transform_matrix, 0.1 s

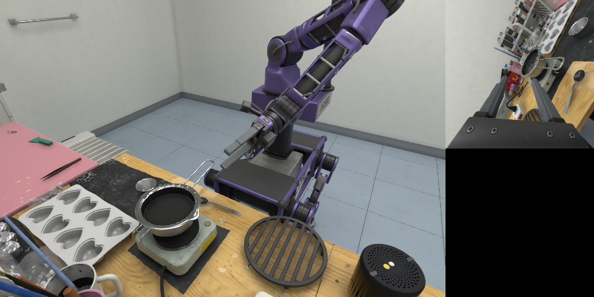R 580 98 170, 96 -20 -18, -24 -35 -90, 53. Camera 992 366 501, -70 -48 -53, -55 83 -2
matrix: -0.118 -0.245 0.962 0.580 -0.915 -0.351 -0.202 0.098 0.387 -0.904 -0.182 0.170; gripper: 0.053

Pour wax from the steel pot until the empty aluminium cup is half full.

matrix: -0.156 -0.219 0.963 0.586 -0.935 -0.281 -0.215 0.091 0.317 -0.935 -0.161 0.160; gripper: 0.052
